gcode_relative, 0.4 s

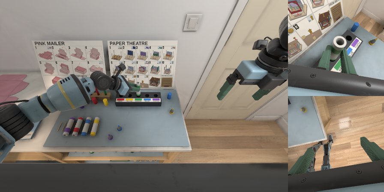R 390 -313 1096, 1 0 -100, 0 -100 0, 110. L 594 42 923, 39 -69 -61, -87 -50 1, 23. Base. Head 0 50. Camera 139 0 1395, 64 0 -77, 0 -100 0

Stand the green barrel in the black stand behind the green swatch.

T2 G91 G1 X0.2 Y0.0 Z-15.8 A0.0 B0.0 C0.0 S0.0
